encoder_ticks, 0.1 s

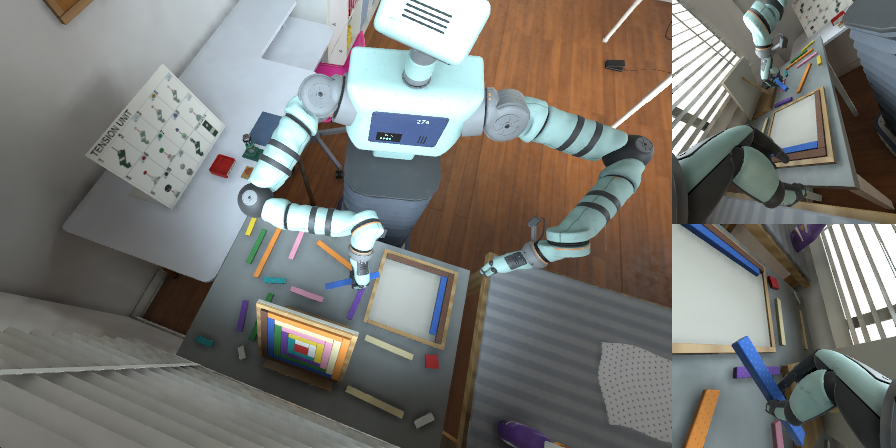R joints 66 42 -68 118 70 -114 97, 458 -92 82, 3 -32 -95, 94 33 -8, 6, tips 13 26 104, 13 52 105, 6 38 53. L joints 26 87 -26 122 118 -60 -16, 397 279 132, 1 0 -100, -42 91 0, 19, tips 12 -17 105, 13 -61 106, 5 -37 62. Torso joints 243. Base. Camera 667 -115 940, -40 -5 -91, -12 99 0
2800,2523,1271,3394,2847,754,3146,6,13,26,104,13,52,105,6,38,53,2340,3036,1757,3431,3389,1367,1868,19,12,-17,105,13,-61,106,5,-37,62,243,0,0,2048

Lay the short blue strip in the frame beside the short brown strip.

2866,2377,1223,3311,2973,575,3411,0,14,37,101,15,42,102,6,38,53,2339,3039,1760,3432,3392,1369,1867,19,13,-17,105,13,-61,106,5,-37,62,242,0,0,2048
